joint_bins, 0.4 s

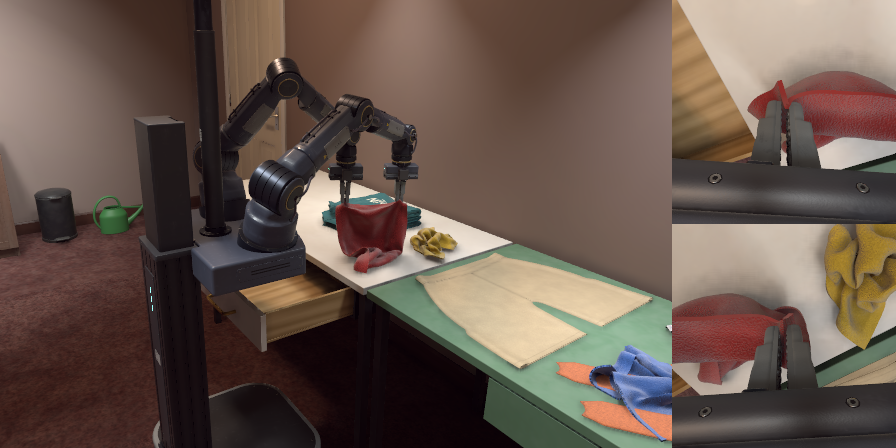R joints -24 69 -14 46 -6 71 -43, 633 -20 979, 1 1 -100, 89 -45 0, 4. L joints -60 60 -60 98 36 54 56, 463 66 979, 1 2 -100, 90 -44 0, 4. Torso joints 590. Base. Camera -519 -1323 1491, 53 78 -33, 83 -56 2

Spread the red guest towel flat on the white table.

126 96 126 162 134 112 145 7 109 116 114 130 107 133 119 4 127 128 128 128
